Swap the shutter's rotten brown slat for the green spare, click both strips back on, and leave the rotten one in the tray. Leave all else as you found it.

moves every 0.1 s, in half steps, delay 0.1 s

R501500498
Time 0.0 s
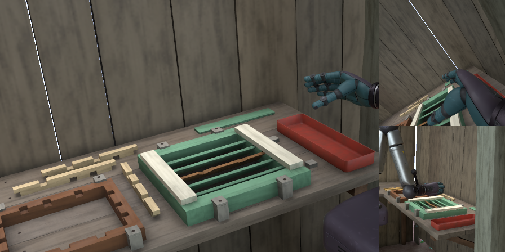C523 R561610546403520510507484599096t515488623i521606624m504606625r487607622l472604602e597526485

B503498506
B510493521
B520486540
B526482552
B526482552
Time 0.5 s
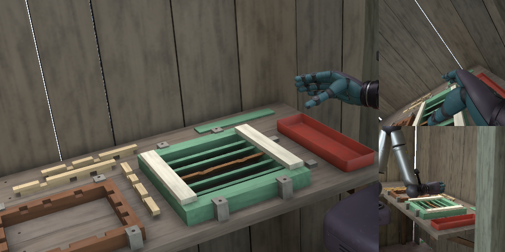C523 R553610549402521501497484599096t515488623i521606624m504606625r487607622l472604602e594526493

B519486540
B510493520
R502496494
hold
hold
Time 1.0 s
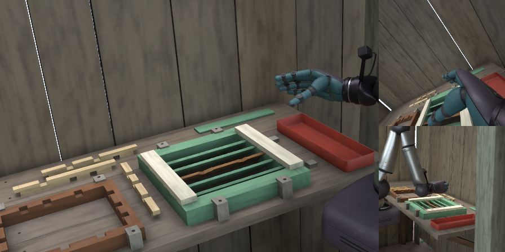C523 R546610552402520493490484598096t515488623i521606624m504606625r487607622l472604602e592526498

hold
hold
hold
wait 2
Re501498511
R501502498e502494523
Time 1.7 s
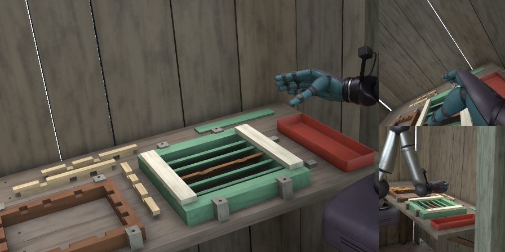C523 R546610552402521494490484598096t515488623i521606624m504606625r487607622l472604602e592526498

Re503490538
Re504486551
Re506484560
Re505484568
Re506486573
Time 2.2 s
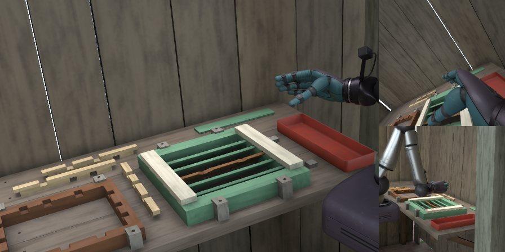C523 R546610552402520494490484598096t515488623i521606624m504606625r487607622l472604602e593523506

Re506488573
Re505490568
Re505492562
R502498501e505494554
Re504496543
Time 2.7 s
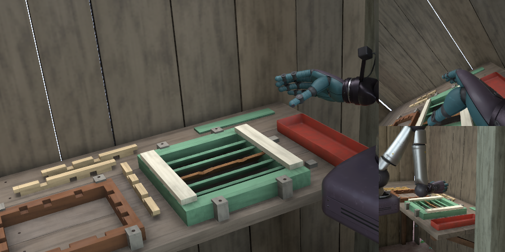C523 R546610552402520494490484598096t515488623i521606624m504606625r487607622l472604602e594521520

R502496499e503496532
Re503498520
hold
hold
R501498498
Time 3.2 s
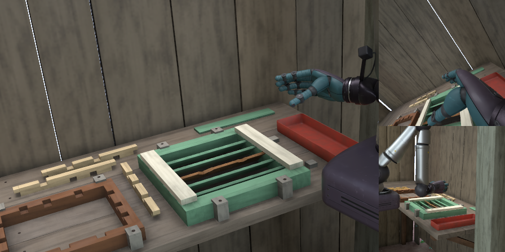C523 R546610553402521494490484598096t515488623i521606624m504606625r487607622l472604602e594520527

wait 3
Ri501500500r500495501
Rm501500500r500472499l501485506
Ri502500500m502500500r501440477l505454502
Rr502442452l507437477
Rr505467448l506453454
Rr502492471l504483460
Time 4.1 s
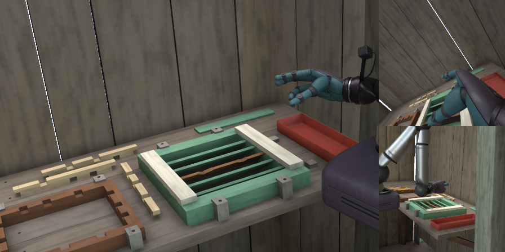C523 R546610552402521494490484598096t515488623i523605624m506606625r490542587l477545593e594520527

Rr500500489l500499479
Rl501500496
R499500504501502498500t500509501i500488501m500491500r500500497l501500496
R497504516499506496500t500512501i500485501m500488500r500500498
R492510535499514489500t500513501i501487500m500488500
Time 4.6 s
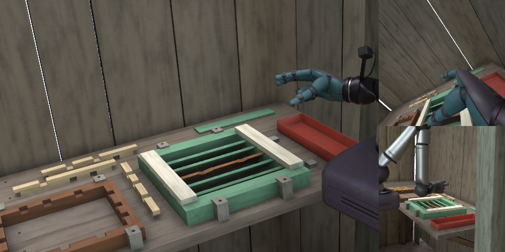C523 R546610553402521494491484598092t515493624i523598626m506601625r490540567l479538561e594520526

R486518563497526480500t500512500i501489500m500488500
R477524581496536472500t500511500i500495500m500488500
R467530584493546467500t500505500i500495500m500495500
R461534570490552462500t500504500i500497500m501495500
R458538544485556460500t500509500i500495500m500496500r500500499
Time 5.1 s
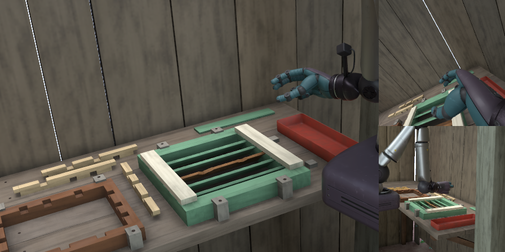C523 R542615568408536514509487599062t515508624i524585625m506585625r490540566l479539560e585516521

R461540518481558459500t500501500i500499500m500498500r500501500
R472540490478558460500t500499500
R483542474475558464500t500497500r500500501
R495542465473556465500
R501542469470556468500e424490432
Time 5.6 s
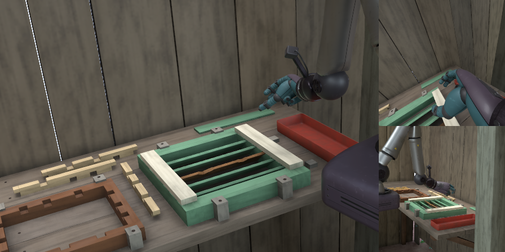C523 R537625571433563540545492589058t515510624i524583625m506583625r490540566l479539559e569511508

R498540485469554470500
R492538500468552474500
R483538516467552478500e445520495
R480540525464554479500e456530523
R477542531461552483500
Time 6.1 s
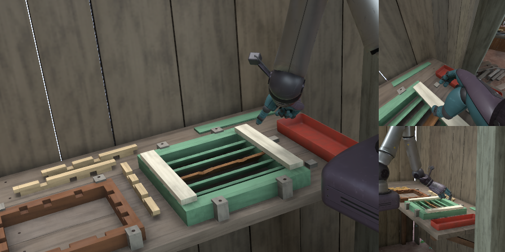C523 R536634571463582544574498567058t515510624i524583625m506583625r490540566l479539559e557513503

R479546529461550484500
R485542523465542490500
R492538514475530493500
R498528508487518496500
R501520502494508498500
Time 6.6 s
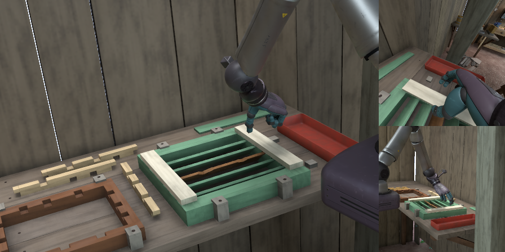C523 R533643576483593531591503541058t515510624i524583625m506583625r490540566l479539559e552521513

hold
R502504499
hold
hold
hold
hold
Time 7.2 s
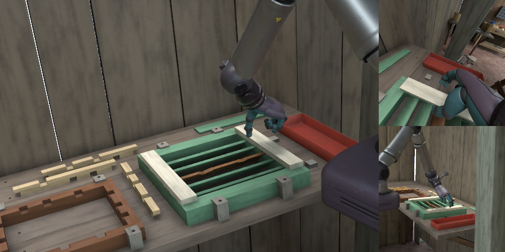C523 R533645576484594531592503539058t515510624i524583625m506583625r490540566l479539559e551523514

hold
hold
R504498499
hold
hold
R502498499
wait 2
R501506498t500502500i500499500m500499500
R501516498t501511499i499494500m500495499r500500498l500500499
R501528498t500509499i500496500m500496499r500500499l500500499
R501536498t501524496i499487499m500488498r500500498l500501498
R500534500t499496501i500501500m500500501r500500501l500500501
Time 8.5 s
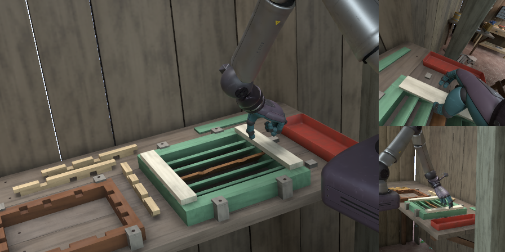C523 R533648575484594531592503539044t515519624i523578625m506579624r490540565l479539559e550524515

R501526498
R504520501t499484502m500506501
Rt498491502i500495500m500495500
R498520501t498493502i500495500m500495500
Ri500495500m500495500
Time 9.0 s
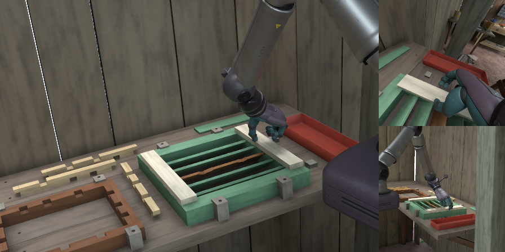C523 R533650575483594531592504539036t517525623i523576625m506576625r490540566l479539560e549525516

Ri500495500m500495500
Ri500495500m500495500
Ri500495500m500495500
Ri500495500m500500499
Rt498494502i500499500m500498500
Rt499511498i499492498m500490497r500500498l500500499
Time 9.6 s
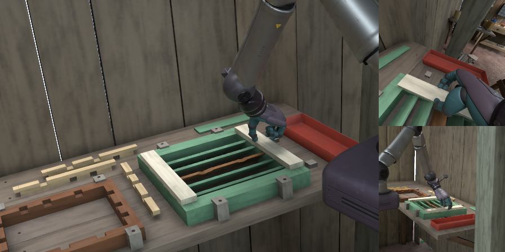C523 R533650575483594531592504539029t517526623i523569626m506572625r490540566l479539560e549525516

Rt498506499i500495498m500493498r500500497l500500498
Rt498505500m500493498
R499516502t499506500i500496499m500492498r500501498l501501498
R499512502t499507500
R499506502t499508499i499495499m500491497r500501499l500501498
R499498502t499509498i499494499m500490497
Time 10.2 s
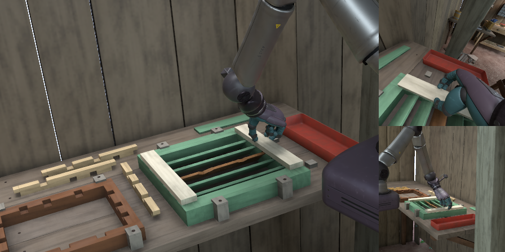C523 R533650575483594531592504539027t517527623i524566625m506571626r490541563l479540557e549525516

R499486502t499511498i499493499m499489497r499500499
R499472502t499512497
R499464502t500514497i499492498m500488496r500500499
R501462498t501515496i499493498m500487496
R501474498t500508498i500495499m500492498r500500499
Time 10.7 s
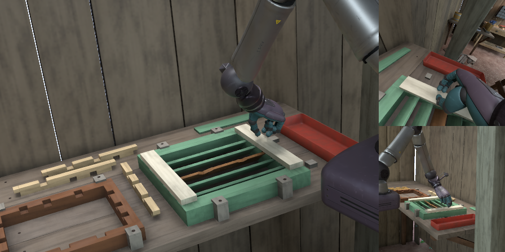C523 R533646576484594530592503539007t517538621i523559623m506561623r490541561l478540556e551523515

R502484499t500506498i500495499m500495499l501500499
Rt498491505i501503503m500501504r500499505l501499504
Rt499491505i501502503m500501504
Rt499494504i501500502m500500503l500499504
Rt500503501i500495500m500495500
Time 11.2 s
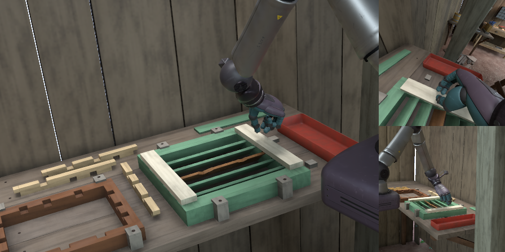C523 R533643575484594531592503539007t515535624i524557626m506557626r490540566l479539559e553522514

Rt500505500i500494499m500494499
Rt500491500i500511500m500511500
R501498502t500482500i500518500m500520500
R498498506498500499500i500518500
R497498512494500498500
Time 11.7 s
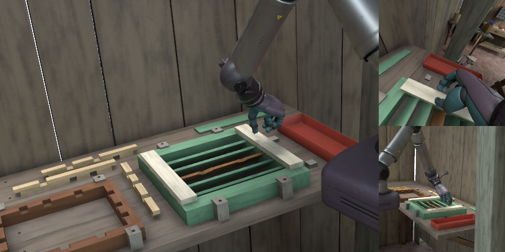C523 R532643576484594530592503539032t515524625i524569625m506571625r490540566l479539560e553522514

R496498515492500498500t500497500
R495496517490500497500
R494498519491500495500t500493500i500507500m500507500
R494500519491500495500t500490500i500510500m500510500
R494502521493498496500
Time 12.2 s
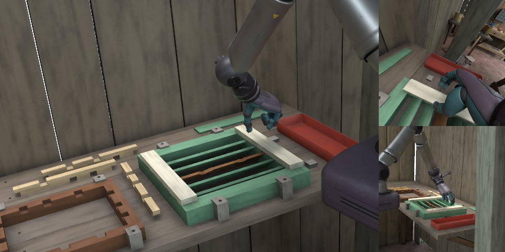C523 R531643579487596525592503539049t515515625i524578625m506579626r490540566l479539560e553524517

R494502519492498498500
R495502517492498498500
R497502512
R498500508
hold
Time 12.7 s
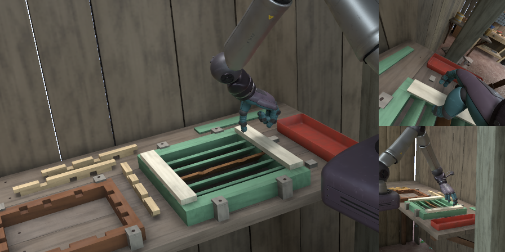C523 R530643582489597520592503540057t515511624i524583625m506583625r490540566l479539560e554526520

hold
R502500501
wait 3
R502508499t500501500i500499500m500498500
R502520499498502499500
R502536499
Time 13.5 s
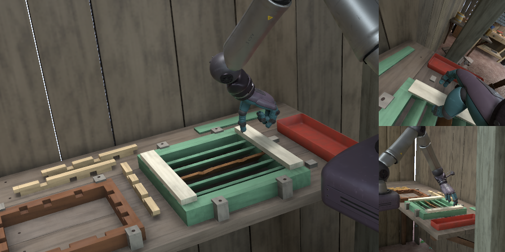C523 R530644583488597520592503540056t515511624i524582625m506582625r490540566l479539560e553526521

R502544501t500501500
R502540501t500509499i499496500m500496499r500500499l500500499
R502530499t500501500i500499500m500499500r500501500l501500500
R502516499t501512499i500494500m500494499r500500499l500500499
R502508499t500497500i501500500m500501500r500500501l500500501
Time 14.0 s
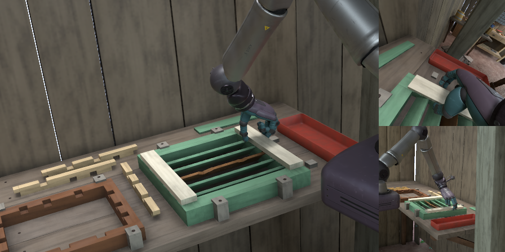C523 R529652583489598519592503539047t515517624i524579625m506579625r490540566l479539559e550531524

Rt500497500i500501500
hold
Rt500504500i500495500m500496500
Rt500505500i500495500l500500499
Rt500505500i500495500
